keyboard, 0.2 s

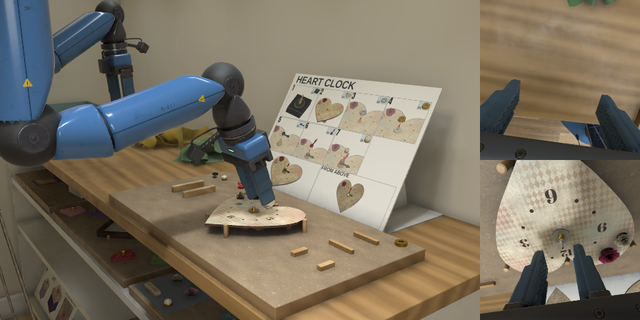R 34 306 925, 29 94 18, -54 1 84, 34. L -321 192 1403, 8 100 2, 54 -3 -84, 94. Base. Camera 384, 0 25 97, 100 1 0

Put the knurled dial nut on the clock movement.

R> d24 r14 s11 k3 q5 j1
